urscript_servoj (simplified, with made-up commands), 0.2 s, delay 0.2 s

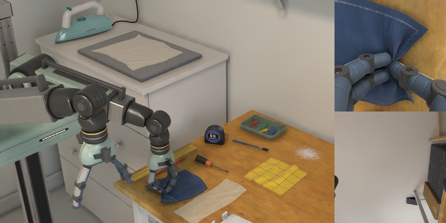R joints -18 105 209 0 -105 -72, 626 23 275, 0 0 -100, 0 100 0, 126, tips 0 -75 146, 12 74 147, -12 74 147. L joints 23 78 32 0 -79 58, 456 343 17, 0 0 -100, -15 -99 0, 0, tips 0 7 142, 12 -8 144, -12 -8 144. Torso joints 594. Camera 1554 -523 1056, -68 56 -48, 66 75 -6
right: servoj([-0.3226, 1.8383, 0.209, -0.0007, -1.8386, -1.2483])
right: rq_move(0)
right: set_thumb([0.000, -0.075, 0.146])
right: set_index([0.012, 0.074, 0.147])
right: set_middle([-0.012, 0.074, 0.147])
left: servoj([0.4023, 1.3673, 0.032, -0.0013, -1.3717, 1.0193])
left: rq_move(255)
left: set_thumb([0.000, 0.007, 0.142])
left: set_index([0.012, -0.008, 0.144])
left: set_middle([-0.012, -0.008, 0.144])
set_torso([0.594])

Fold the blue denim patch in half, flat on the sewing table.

left: servoj([0.4611, 1.4623, 0.046, -0.0012, -1.4676, 0.9518])
left: rq_move(254)
left: set_thumb([0.000, 0.003, 0.141])
left: set_index([0.012, -0.005, 0.143])
left: set_middle([-0.012, -0.006, 0.144])
